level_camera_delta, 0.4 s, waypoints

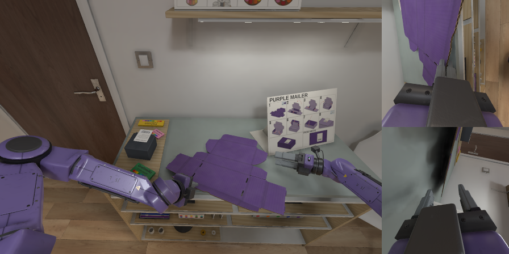R 397 570 446, -82 28 50, -41 -90 -16, 63. L 10 573 314, 45 73 52, -25 66 -71, 6. Base. Head 14 41. Camera 1465, 0 65 76, 100 0 0

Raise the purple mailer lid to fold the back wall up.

R457514526500500500495 L500501499499500500494 B500500500
